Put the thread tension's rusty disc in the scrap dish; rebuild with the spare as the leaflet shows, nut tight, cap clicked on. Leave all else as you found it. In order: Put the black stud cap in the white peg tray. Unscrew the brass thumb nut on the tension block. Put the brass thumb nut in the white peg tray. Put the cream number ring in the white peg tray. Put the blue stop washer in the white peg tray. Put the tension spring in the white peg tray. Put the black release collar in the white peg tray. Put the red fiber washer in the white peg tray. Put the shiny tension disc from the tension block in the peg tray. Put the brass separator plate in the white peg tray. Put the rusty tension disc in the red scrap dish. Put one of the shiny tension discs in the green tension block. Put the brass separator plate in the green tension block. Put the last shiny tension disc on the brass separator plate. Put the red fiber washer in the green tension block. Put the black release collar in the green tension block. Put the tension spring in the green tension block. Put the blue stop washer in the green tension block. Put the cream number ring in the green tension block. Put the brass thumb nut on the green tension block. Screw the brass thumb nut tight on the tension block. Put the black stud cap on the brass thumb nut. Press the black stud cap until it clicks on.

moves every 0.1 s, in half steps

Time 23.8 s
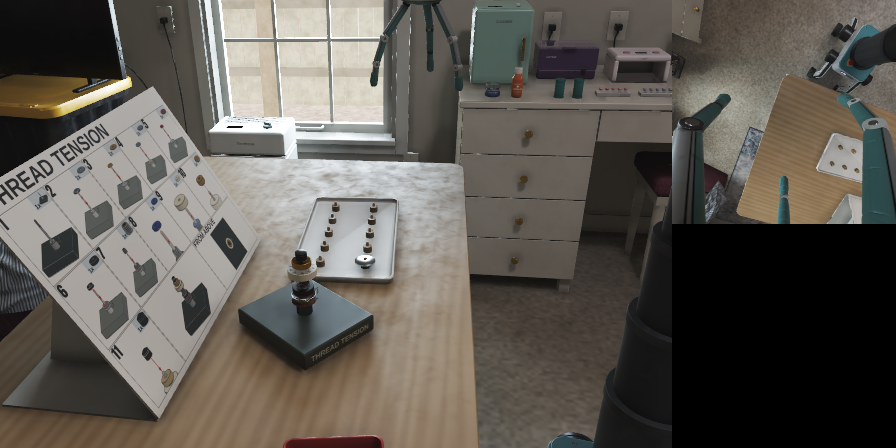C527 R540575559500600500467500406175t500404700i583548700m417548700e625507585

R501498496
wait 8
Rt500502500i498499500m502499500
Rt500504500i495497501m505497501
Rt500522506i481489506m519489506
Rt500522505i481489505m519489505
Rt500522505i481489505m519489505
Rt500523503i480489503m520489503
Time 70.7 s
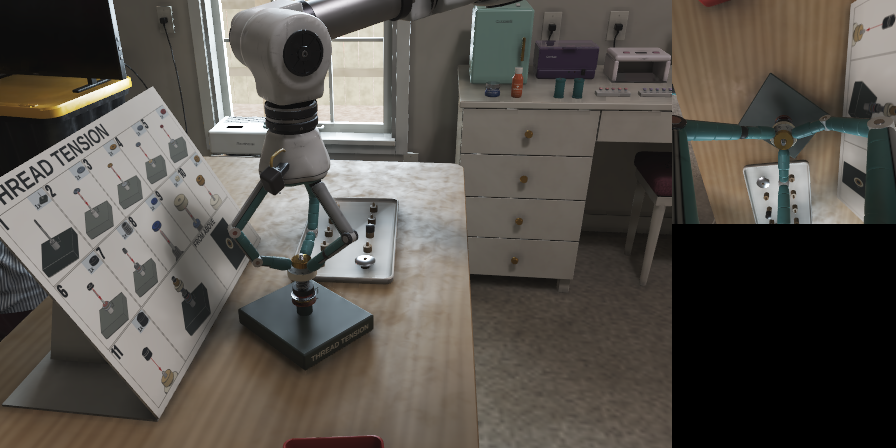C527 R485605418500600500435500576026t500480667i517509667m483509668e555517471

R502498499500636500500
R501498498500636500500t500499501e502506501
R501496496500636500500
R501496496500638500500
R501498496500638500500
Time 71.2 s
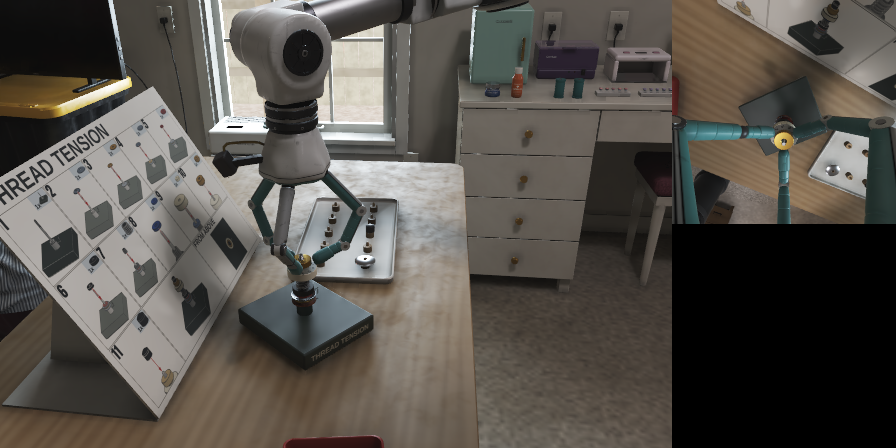C527 R486604418500600500531500595028t500480668i517510667m482510668e556518471

R502498499502638501500
R502500499502636501500
R501498498500636500500
R501498496500636500500
R501498498500638500500
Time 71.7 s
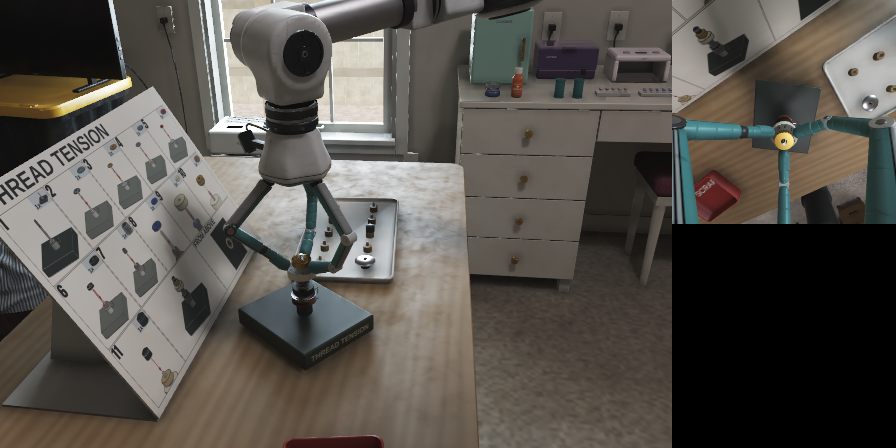C527 R486605418500600500597500523028t500480668i517510667m482510668e556521471

R501498496500638500500
R503498497500636500500
R503496497500636500500
R501496498500636500500
R501498498500638500500
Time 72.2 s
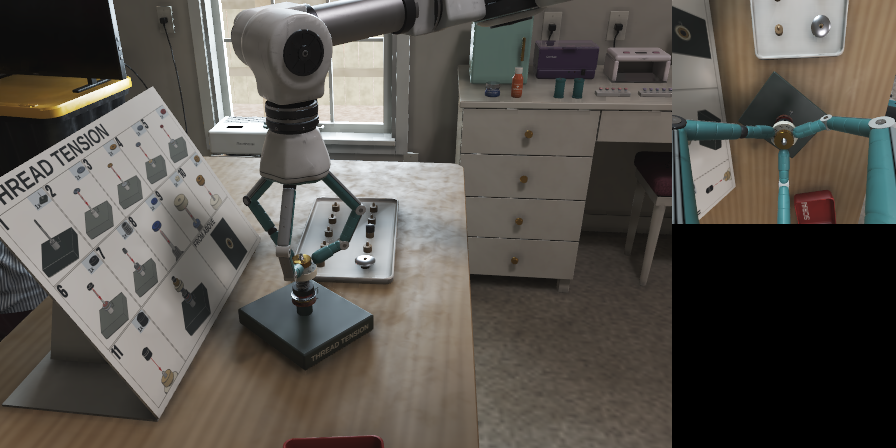C527 R486605418500600500577500437028t500480668i517510667m482510668e557524471

R501498498500638500500
R502498499500638500500
R501498496500636500500
R503498497500636500500e501510496
R501498498500636500500
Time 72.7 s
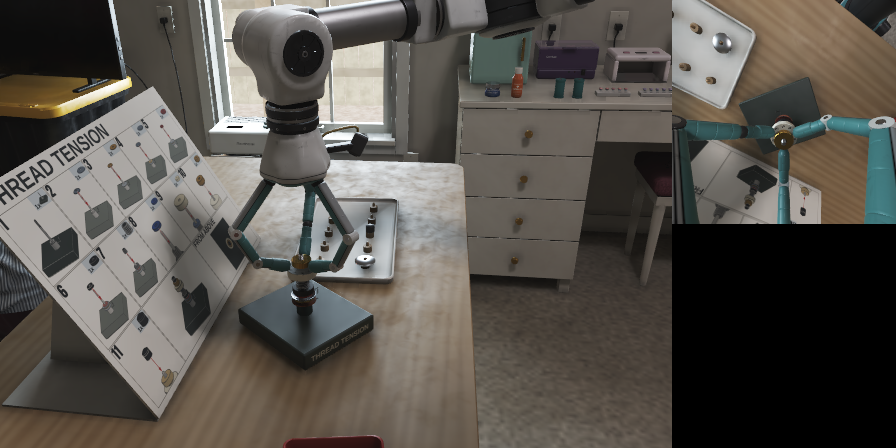C527 R486605418500600500486500401028t500480668i517510667m482510668e558527470

R501498498500612500500
R503498497500570500500
hold
hold
hold
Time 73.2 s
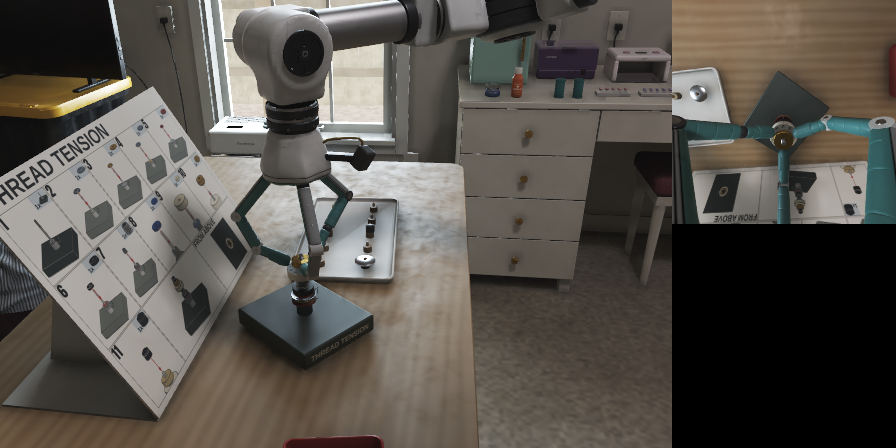C527 R486605418500600500431500427028t500480668i517510667m482510668e558528470

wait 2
R501498498
Rt500505500i496498500m505497500
R501498498500498500500
R501498498500472500500t500505500i496498500m505497500
R501498498500430500500t500501499i499500499m501500499
R501498498500392500500t500504497i496497497m505498497
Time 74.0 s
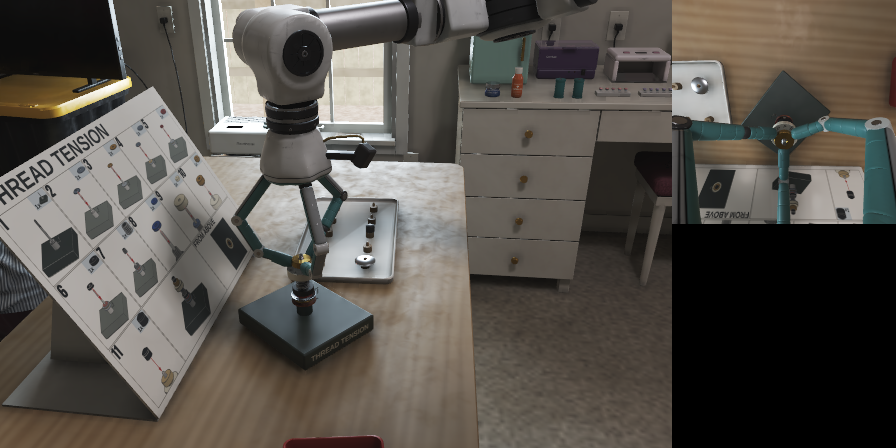C527 R486605418500600500444500417021t500483668i515509668m485508668e558528470

R501498496500372500500t500507495i492495495m508496495
R501496496500364500500t500509495i490493495m510494494
R501496496502362501500i491494495
R503496497502362501500m509496495
R503496497502364501500
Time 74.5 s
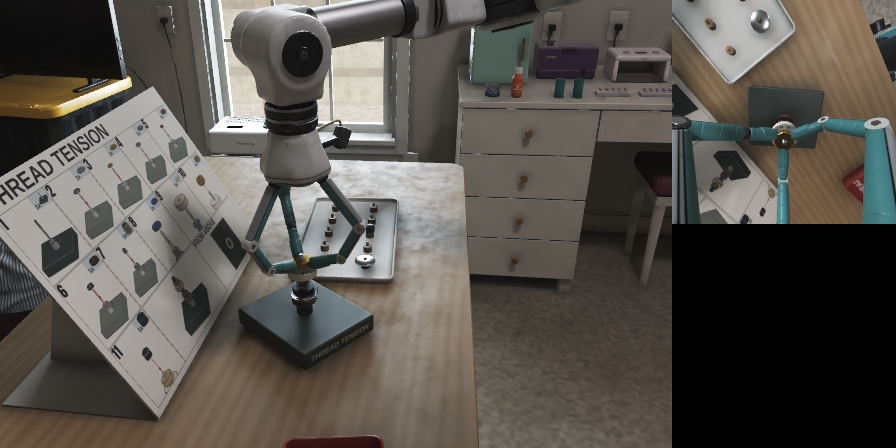C527 R485605418500600500538500408019t500484667i513509667m486507667e557524470

R502496499500364500500
R503496497500362500500
R502496499500362500500
R502496499500362500500
R502494499500364500500
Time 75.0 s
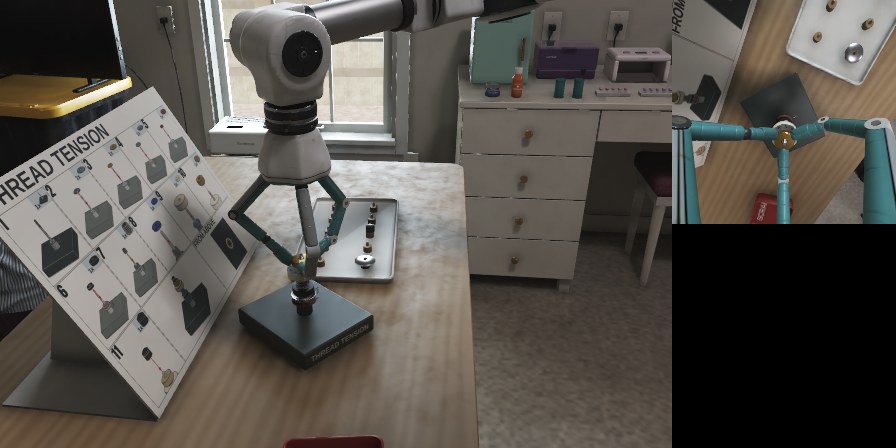C527 R486605418500600500599500485019t500484667i513509667m486507667e557521471

R502496499500364500500
R502496499500364500500
R502496499499362502500
R501494498499362502500i492493495m510497495
R501494498500362500500
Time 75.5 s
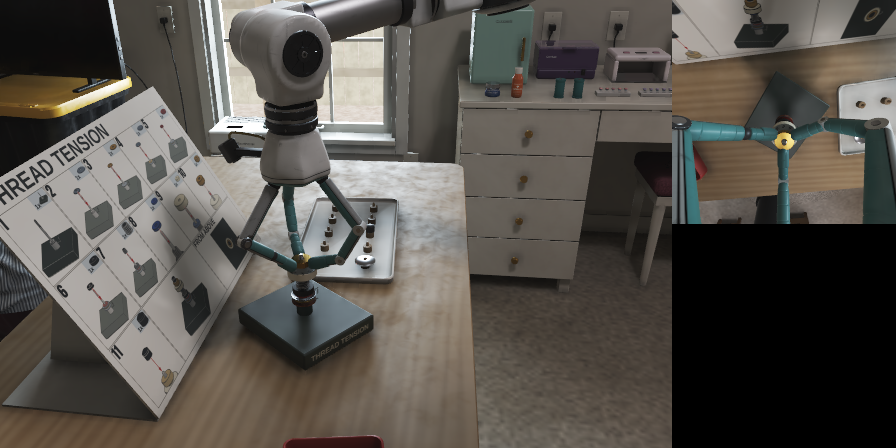C527 R486605418500600500564500577019t500484667i513509667m486507667e556519471

R501496498500362500500
R501496498500362500500
R501494498500364500500
R501494498500364500500
R501496498500364500500
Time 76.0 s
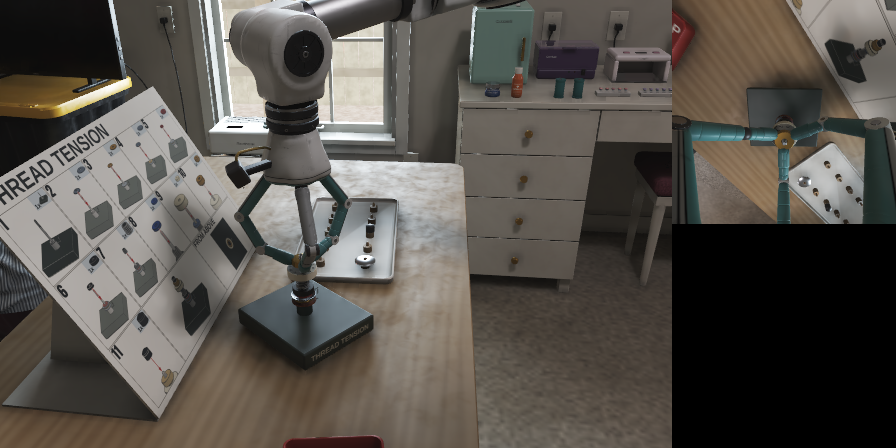C527 R486605418500600500468500595019t500484667i514508667m487507667e555517471

R501496498500362500500
R501494498500362500500
R501494498500362500500
R501496498500362500500
R501496496501362498500
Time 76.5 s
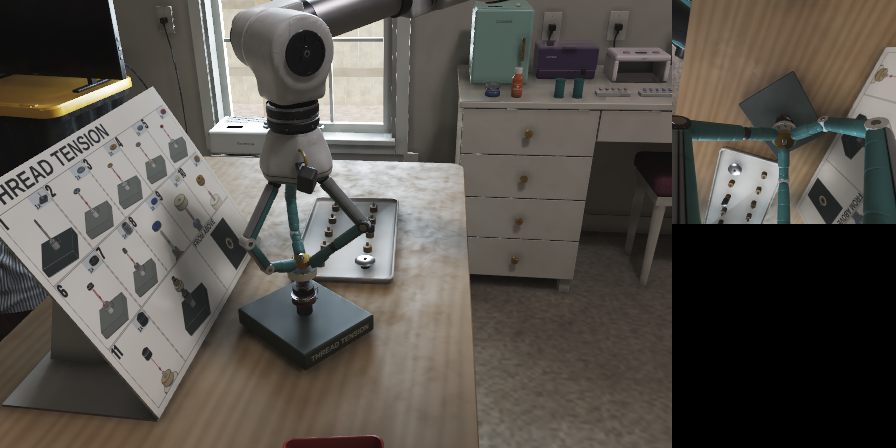C527 R486605418499600500402499521018t500484667i514508667m487507667e555515472

R501494496501388498500
R501494496500432500500
R501496496500470500500
hold
hold
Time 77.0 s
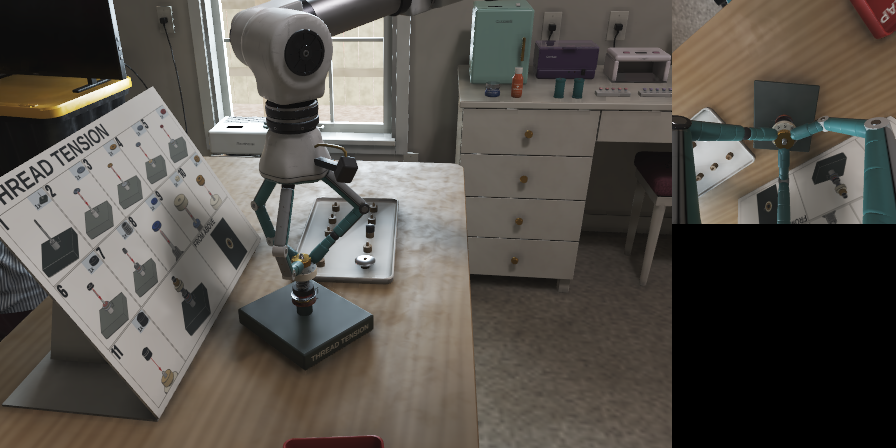C527 R486605418500600500404500471018t500484667i514508667m487507667e555514471

Rt500507497m510497495
Rt500505498i493495496m507498497
R501496496500502500500t500502499i498498499m503499499
R501496496500510500500t500500499i500501500m499500500
R501496496500548500500t500499500i501501500
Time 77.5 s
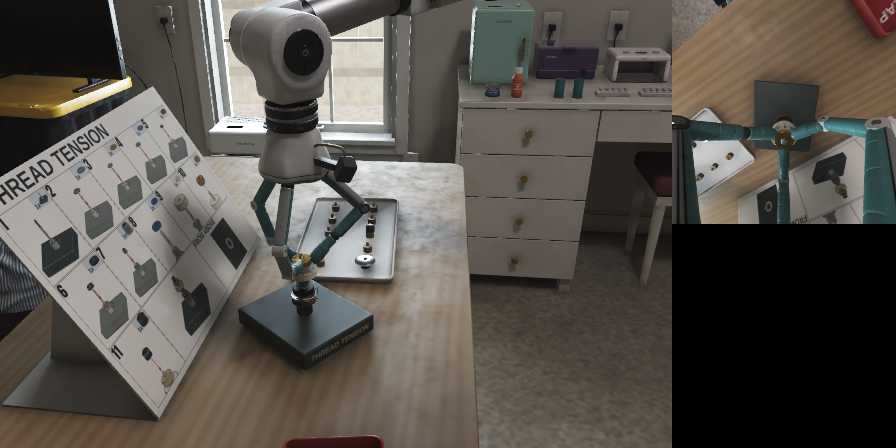C527 R486604418500600500404500472020t500483667i515508667m486508668e555514471

R501496496500590500500t500499500i502501500m499501500
R501496498500622500500t500498499m498501499
R502498499500634500500i502501499m498501499
R502498499500636500500
R502498499500636500500i501501500
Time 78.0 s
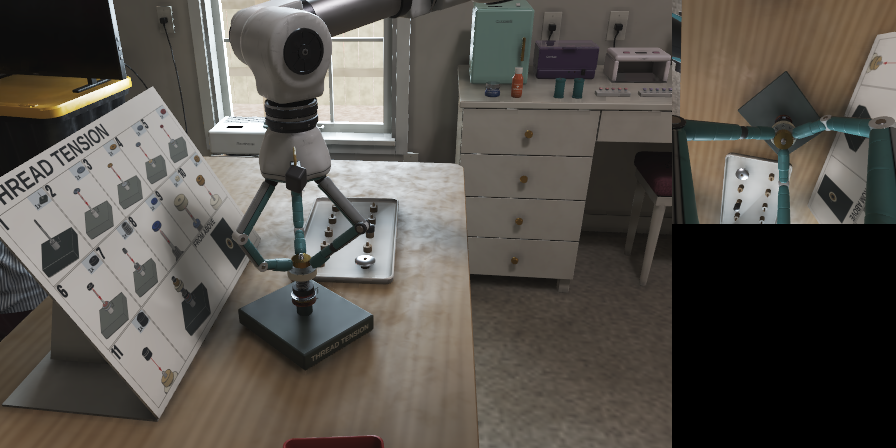C527 R485604418500600500414500552026t500480666i517510667m483509667e555515471

R502498499500636500500t500500501
R502498499500638500500m499501501
R503498497500638500500t500499501
R501498496500638500500
R501498496500638500500
